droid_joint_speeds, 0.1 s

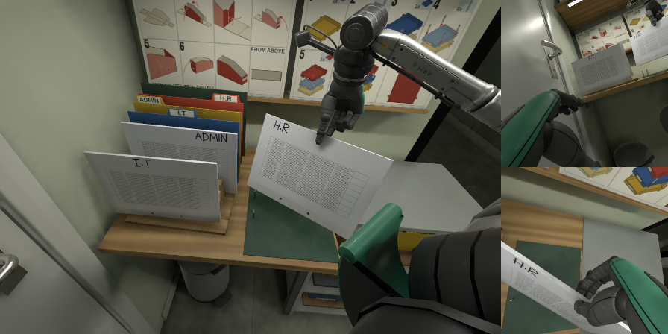R joints 126 100 -101 117 -99 109 -94, 339 -455 1084, -11 40 -91, 27 -87 -42, 1, tips 15 38 124, 24 54 125, 6 54 125, -10 43 56, -22 41 51. L joints -48 14 15 105 133 -62 -110, 218 199 780, 44 -68 -59, -62 25 -75, 96, tips 15 12 123, 21 -106 124, 4 -106 125, -13 -107 122, -28 -104 102. Torso joints 289. Base. Head -38 36. Camera 104 -54 1354, 59 -49 -64, -61 -79 5

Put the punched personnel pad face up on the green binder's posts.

[-0.07, 0.09, -0.03, -0.20, 0.25, -0.06, 0.41, 1.00, 0.000, 0.000, 0.000, 0.000, 0.000, 0.000, 0.000, 0.000, 0.000, 0.000, 0.000, 0.000, 0.000, 0.000, 0.000, 0.00, 0.00, 0.00, 0.00, 0.00, 0.00, 0.00, 0.00, 0.000, 0.000, 0.000, 0.000, 0.000, 0.000, 0.000, 0.000, 0.000, 0.000, 0.000, 0.000, 0.000, 0.000, 0.000, 0.000, 0.000, 0.000, 0.00, 0.00, 0.00]
